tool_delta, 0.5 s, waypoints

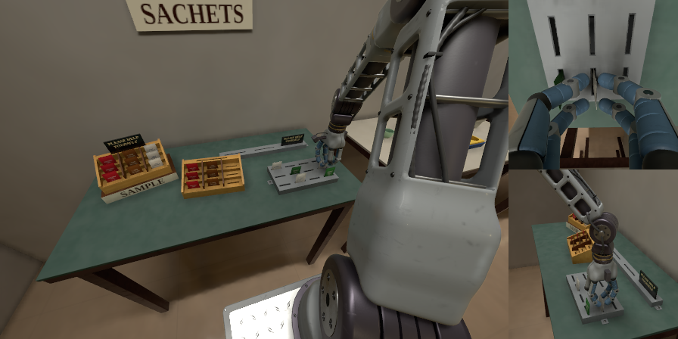R 300 462 554, 0 100 0, -27 0 96, 9, tips 19 -12 146, 18 14 146, -18 14 146, -18 -13 147. Camera 527, 0 68 74, 100 0 0

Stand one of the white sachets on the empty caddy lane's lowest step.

R500501497500500500491t500508500i500491500m500493500r500509500
